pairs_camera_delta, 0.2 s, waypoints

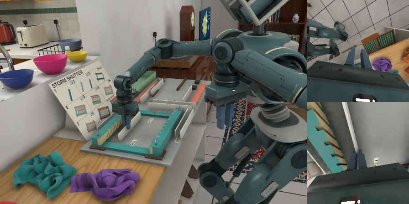R -121 110 1216, 4 92 39, 94 9 -33, 6. L 203 60 760, 6 92 39, -88 23 -42, 18. Base. Camera 616, -5 -92 -39

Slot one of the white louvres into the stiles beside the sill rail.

R: position x=+0 y=+0 z=+0 rotation rx=+0.0 ry=+0.1 rz=-0.1 grip=-6 | L: position x=+0 y=+0 z=+0 rotation rx=-0.1 ry=+0.0 rz=+0.0 | base forward=+0 left=+0 turn_left=+0.0
